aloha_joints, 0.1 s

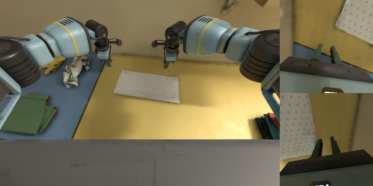R joints 118 16 -109 56 -85 68 -49, 679 -156 66, 15 -1 -99, 99 -1 15, 27. L joints 114 19 -99 52 -92 71 -56, 693 185 66, 16 -1 -99, -99 1 -16, 28. Torso joints 388. Base. Head 0 58. Camera 191 -1 516, 53 0 -85, 0 -100 0
[1.988, 0.323, -1.733, 0.909, -1.600, 1.239, -0.970, 0.26, 2.064, 0.277, -1.899, 0.970, -1.487, 1.190, -0.856, 0.24, 0.388, 0.000, 0.000, 0.000, 0.000, 1.012]

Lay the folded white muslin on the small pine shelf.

[1.990, 0.328, -1.733, 0.919, -1.601, 1.239, -0.965, 0.26, 2.067, 0.281, -1.900, 0.981, -1.490, 1.188, -0.849, 0.24, 0.388, 0.004, -0.004, 0.028, 0.000, 1.011]
